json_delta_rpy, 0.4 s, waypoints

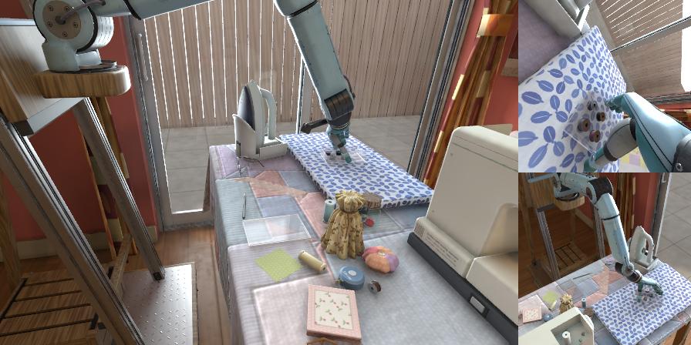R 914 -7 54, 45 -7 -89, 14 99 0, 96, tips 15 -13 123, 21 106 124, 4 106 125, -12 107 121, -28 104 102. Camera 437 -851 431, 20 87 -44, 98 -21 1

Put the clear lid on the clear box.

{"arm": {"position": {"x": -15.1, "y": -14.4, "z": 52.8}, "rotation": {"roll": 0.0, "pitch": 0.0, "yaw": 0.5}, "thumb": {"thumb_x": 0.1, "thumb_y": 0.7, "thumb_z": 0.0}, "index": {"index_x": -0.1, "index_y": 0.2, "index_z": -0.5}, "middle": {"middle_x": 0.1, "middle_y": 0.2, "middle_z": 0.0}, "ring": {"ring_x": 0.0, "ring_y": 0.6, "ring_z": 0.4}, "little": {"little_x": 0.3, "little_y": 0.0, "little_z": 0.1}}}
